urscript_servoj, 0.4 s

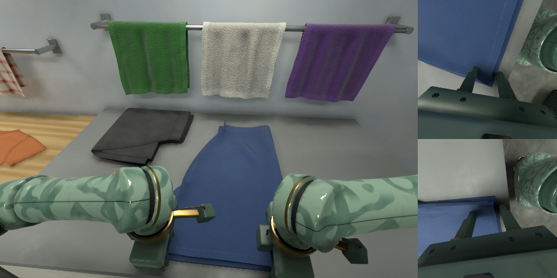R joints 95 34 -92 134 109 -112 47, 381 -104 837, 13 0 -99, -99 0 -13, 54. L joints 76 33 -73 135 118 -137 56, 381 111 836, 13 1 -99, -99 0 -13, 43. Torso joints 212. Base. Head 5 38. Camera 208 8 1258, 79 7 -61, 9 -100 0
servoj([1.6647, 0.5950, -1.6030, 2.3421, 1.9090, -1.9502, 0.8148]) # right
rq_move(131) # right
servoj([1.3325, 0.5803, -1.2755, 2.3526, 2.0629, -2.3939, 0.9708]) # left
rq_move(156) # left
set_torso([0.212])
set_base([0.000, 0.000, 0.0000])
set_head([0.0877, 0.6623])

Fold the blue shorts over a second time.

servoj([1.6579, 0.5965, -1.6020, 2.3242, 1.8888, -1.9519, 0.7964]) # right
rq_move(237) # right
servoj([1.3141, 0.5809, -1.2609, 2.3306, 2.0336, -2.3962, 0.9356]) # left
rq_move(252) # left
set_base([0.000, 0.000, -0.0005])
set_head([0.0892, 0.6626])
